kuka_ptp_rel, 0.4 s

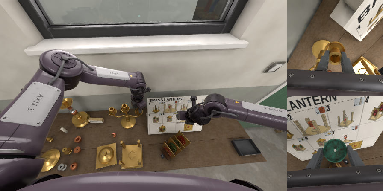R joints 82 65 -106 125 -56 -39 -38, 451 -237 1035, 46 -2 -89, -4 -100 0, 57. L joints 97 7 -128 76 -55 15 -71, 522 43 992, 0 0 -100, -80 -60 0, 27. Torso joints 902. Base. Camera 134 -1 1609, 64 2 -77, 2 -100 0

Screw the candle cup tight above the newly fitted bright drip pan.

R: PTP_REL {A1 0.81, A2 0.21, A3 0.55, A4 0.60, A5 -1.53, A6 0.62, A7 1.00}
R: GRIP(44.0)
L: PTP_REL {A1 1.20, A2 -0.31, A3 -0.54, A4 0.31, A5 0.05, A6 1.43, A7 -29.42}
L: GRIP(0.0)
SET_torso({t1 -6.8})
